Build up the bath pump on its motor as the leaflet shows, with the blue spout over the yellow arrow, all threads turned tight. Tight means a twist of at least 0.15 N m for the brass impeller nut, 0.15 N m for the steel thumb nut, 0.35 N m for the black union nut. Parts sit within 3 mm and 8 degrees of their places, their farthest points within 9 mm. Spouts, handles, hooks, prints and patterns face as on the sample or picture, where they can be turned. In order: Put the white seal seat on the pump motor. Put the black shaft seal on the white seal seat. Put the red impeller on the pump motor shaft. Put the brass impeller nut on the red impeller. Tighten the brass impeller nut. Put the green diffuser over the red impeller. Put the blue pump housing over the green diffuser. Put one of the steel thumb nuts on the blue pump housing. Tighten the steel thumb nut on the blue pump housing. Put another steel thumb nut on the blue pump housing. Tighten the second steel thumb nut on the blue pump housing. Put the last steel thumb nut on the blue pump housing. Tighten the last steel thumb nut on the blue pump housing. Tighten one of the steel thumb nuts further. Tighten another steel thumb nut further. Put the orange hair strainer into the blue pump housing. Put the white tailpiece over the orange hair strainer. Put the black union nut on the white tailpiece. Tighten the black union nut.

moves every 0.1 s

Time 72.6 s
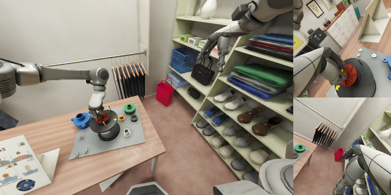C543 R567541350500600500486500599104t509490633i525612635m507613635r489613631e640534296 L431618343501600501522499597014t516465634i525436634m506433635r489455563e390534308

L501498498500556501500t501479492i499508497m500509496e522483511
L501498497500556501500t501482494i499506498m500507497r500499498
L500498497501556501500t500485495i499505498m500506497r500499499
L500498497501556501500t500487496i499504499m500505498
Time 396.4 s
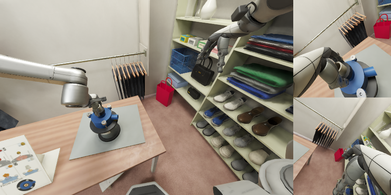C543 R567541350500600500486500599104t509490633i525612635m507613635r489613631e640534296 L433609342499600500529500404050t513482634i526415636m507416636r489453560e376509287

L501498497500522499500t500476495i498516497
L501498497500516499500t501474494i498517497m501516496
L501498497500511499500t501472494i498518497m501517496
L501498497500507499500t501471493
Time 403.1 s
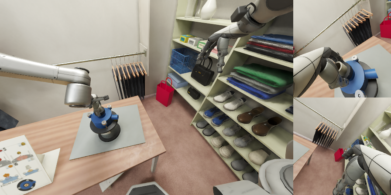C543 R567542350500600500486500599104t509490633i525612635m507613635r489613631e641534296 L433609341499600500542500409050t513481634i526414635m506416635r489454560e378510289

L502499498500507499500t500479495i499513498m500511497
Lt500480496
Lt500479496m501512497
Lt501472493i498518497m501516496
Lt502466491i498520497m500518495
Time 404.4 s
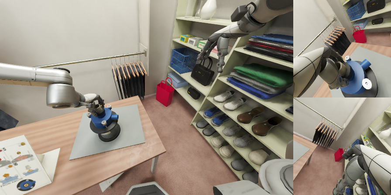C543 R567542350500600500486500599104t509490633i525612635m507613635r489613631e641534296 L433609341500600501491501400050t513481634i526415635m506416635r489454560e369509277

Lt499475495i498515498m501513497
Lt499476495
Lt499476495
L502498497500499500500t499488498i499507499m500507499
L502499497500497500500t500499500i500500499m500501500
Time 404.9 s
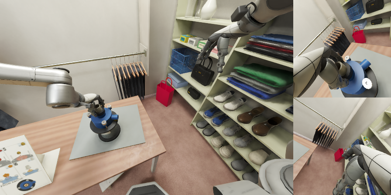C543 R567542350500600500486500599104t509490633i525612635m507613635r489613631e641534296 L433609341500600501490501401051t513482634i526414636m506415636r489454560e369509277

L502499498499495500500t500501500i500499500m500499500
L502498498499492499500
L501499498500480499500t500501500i500500501
L500500499500462500500t500501500i500499500m500500499e522502531
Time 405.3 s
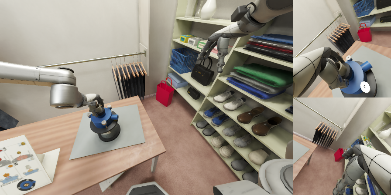C543 R567542350500600500486500599104t509490633i525612635m507613635r489613631e640534296 L433609342501600500511500401055t513483634i526412636m506412636r489454560e370510280

L500500499499448500500t499505500i500496500m500497500r500500501
L501500500500442500500t499508499i499493499m500493499r500502505
L500500499500441501500t499506500i499495500r500503507e541507545
L499500499500442501500i500498500m500497500r500503507
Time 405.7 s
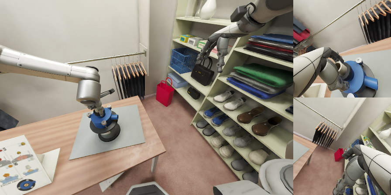C543 R567542351500600500486500599104t509490633i525612635m507613635r489613631e640534296 L433609342501600501579500438069t512490634i525406635m506406635r489456565e383512296

L499499499499442501500i500502500m500502500r500501506
L499500499499442501500t500499500r500500504
L499500499499442501500r500500503e522518522
L499500499500442500500
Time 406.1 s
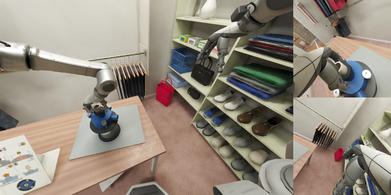C543 R567542350500600500486500599104t509490633i525612635m507613635r489613631e640534296 L433609342500600500599500515066t512490634i526408635m506408635r489457571e394517307

L499499498500455500500r500500501
L499499498499476500500
hold
hold
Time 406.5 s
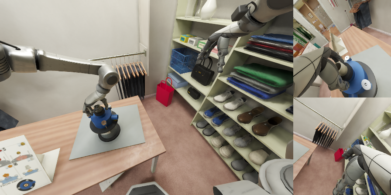C543 R567541350500600500486500599104t509490633i525612635m507613635r489613631e640534296 L433609342500600500590500545065t512490634i526408635m506408635r489457571e395521309

hold
L499500499500502500500t501496500i500504500m500503500
L499500499500503500500t501493500i500507500m500507500
L499499499500506500500t502490500i500510500m500510500
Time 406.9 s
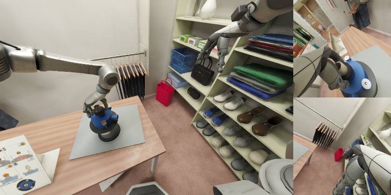C543 R567542350500600500486500599104t509490633i525612635m507613635r489613631e640534296 L433609342500600500591500542056t513485634i526413635m506413635r489457571e395521309

L499499498501511500500t501496500i500505500m500505500
L500499498501526500500t500501500i500501500m501500500
L500499499500539500500t501484498i499508499m500507498r500500499
L500499499500541500500t503466492i498517497m500516496r500500497e494485491
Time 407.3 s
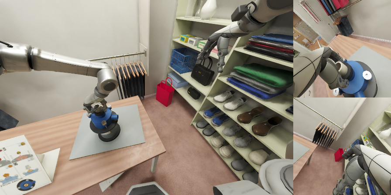C543 R567541350500600500486500599104t509490633i525612635m507613635r489613631e640534296 L433609342500600500600500503052t513482634i526414635m507415635r489457571e394518307

L500499499500535500500t505455485i498525495m499523493
L500499499500526500500t504456485r500500497
L500499499500518500500t504456484i498527494m500524492r500500497
L500499499501512500500t504456484r500500497
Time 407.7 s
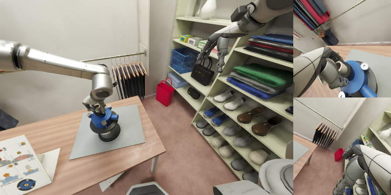C543 R567542350500600500486500599104t509490633i525612635m507613635r489613631e640534296 L433609342500600500595500468049t514480634i526414635m506415635r489457567e391514304

L500499499501508500500t503460487i497525495m500522493r500500497
L500499499500504500500t502466490i497520496m500519495r500499497
Lt502472493i498517497m500516496r500499497
Lt501477495i499515498m500513497r500499497
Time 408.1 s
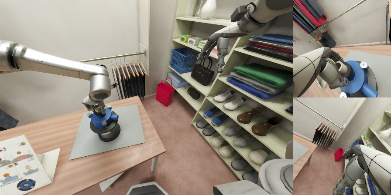C543 R567542350500600500486500599104t509490633i525612635m507613635r489613631e640534296 L433609341500600500593500463050t513481634i526414635m506415635r489456563e390514303

Lt500481496i499513498m500512497
L500499499501502500500t500483497i499512499m500511498r500499498
L500499499501513500500t500480496i498514498m500512497
L501499499500524500500t502471493i498518497m500516496r500498499
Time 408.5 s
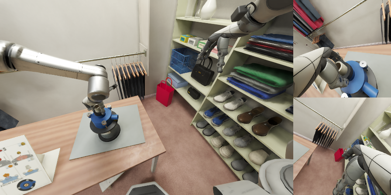C543 R567542350500600500486500599104t509490633i525612635m507613635r489613631e640534296 L433609341500600500588500452051t513482634i526414635m506415635r489455561e389513302

L501499499500530500500t503461488i498523496m500521494
L501499498500531500500t504457486i498525495m500523493
L501499498500532499500t504457485i497526494
L501499498500531499500t503459486i497525495e480495478
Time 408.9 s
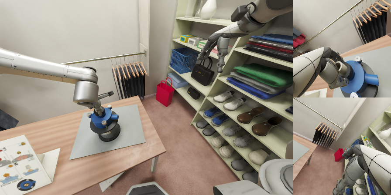C543 R567542350500600500486500599104t509490633i525612635m507613635r489613631e640534296 L433609341500600500559500419050t513481634i526414635m506416635r489453560e382512294

L501499498500525499500t502462489i497523496m500521494
L501499498500518500500t502467491i498520497m500518495
L502499498500512500500t501472493i498517497m501515496
L502499498500509499500t500477495i498514498m501513497
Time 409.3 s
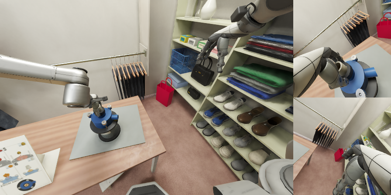C543 R567542350500600500486500599104t509490633i525612635m507613635r489613631e641534296 L433609341499600500539500408050t513481634i526414636m506415635r489453560e377510288

Lt500481496i498513498m501511497
Lt499482496
L502499498500500500500t500479496i498514498m500512497
Lt501471493i498518497m500517496
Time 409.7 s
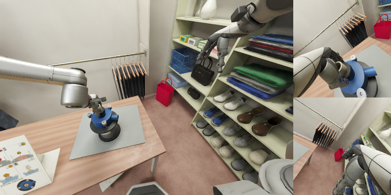C543 R567542350500600500486500599104t509490633i525612635m507613635r489613631e641534296 L433609341500600500535500406051t513481634i526414636m506415635r489453560e376510287

L502499498500503500500t503459487i498524495m500522493
L502499498500517499500t503457486i497525495m500523493
L502499498500531499500t503458486i497525495
L501498498500532499500t502460487i497524495m500522493
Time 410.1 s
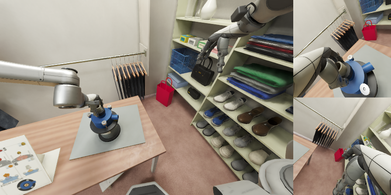C543 R568542350500600500486500599104t509490633i525612635m507613635r489613631e641534296 L433609341500600500507500400050t513481634i526414635m506416635r489453560e372511282

L501498498500523500500t502463489i498522496m500520494
L502499498500514500500t501468491i498519496m501517495e495497492
L502498498500509499500t500472493i498517497m501515496
L502498498500505499500t500476495i498515498m501513497
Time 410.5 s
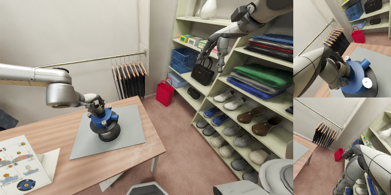C543 R567542350500600500486500599104t509490633i525612635m507613635r489613631e641534296 L433609341500600500487500401050t513481634i526415635m507416635r489453560e369510277

Lt499478495i498513498m501512497
Lt499479496
Lt499479496
Lt499481497i499511499m500510498
L502499497500498499500t500493499i500504499m500503499
L502499497500497499500t500499500i500499500m500499500
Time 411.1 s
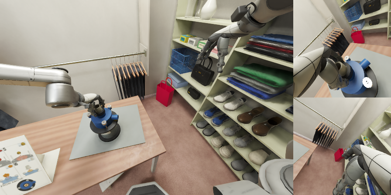C543 R567542350500600500486500599104t509490633i525612635m507613635r489613631e641534296 L433609341500600501487501401051t513482634i526414635m507415635r489453560e368510276

L502499497500494500500t500501500
L502499498500488500500i500499500m501500500
L502499499499473500500t500501500m501500500
L501500499499458500500t500503500i500498500m500498500e524501534
